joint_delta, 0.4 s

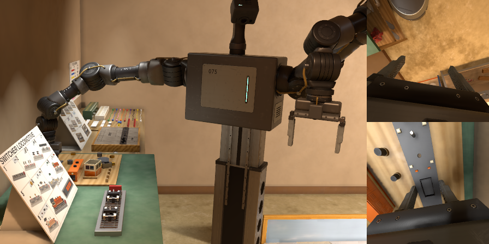R joints 70 81 -114 59 -50 17 -133, 298 -767 21, 0 0 -100, 49 -87 0, 56. L joints -31 139 31 121 -58 28 156, 440 366 349, 0 0 -100, 0 100 0, 110. Torso joints 814. Base. Camera 1477 489 605, -88 -44 -21, -45 89 4

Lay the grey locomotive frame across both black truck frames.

R558538524540425462474489 L501498499501500499499500 B500500500
